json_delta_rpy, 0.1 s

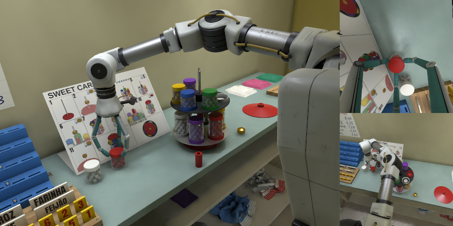R 633 98 61, 0 0 -100, -67 74 0, 47, tips 0 -31 199, 26 15 200, -25 14 200. Base. Camera -68 427 527, 70 -58 -41, -66 -75 -6

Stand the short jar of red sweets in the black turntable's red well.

{"arm": {"grip": 0.17, "thumb": {"thumb_x": 0.0, "thumb_y": 6.6, "thumb_z": -1.6}, "index": {"index_x": -8.2, "index_y": -4.6, "index_z": -2.8}, "middle": {"middle_x": 7.5, "middle_y": -4.3, "middle_z": -2.4}}}
